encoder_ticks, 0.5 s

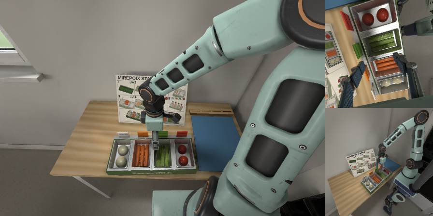R joints 32 19 68 134 -27 42 -36, 317 159 1036, 0 0 -100, -100 -1 0, 83. Torso joints 444. Base. Camera 0 134 1580, 67 -1 -74, -1 -100 0
2415,2263,2819,3570,1745,2525,1644,83,444,0,0,2048

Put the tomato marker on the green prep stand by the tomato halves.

2616,2173,3000,3504,1889,2636,1502,100,444,0,0,2048
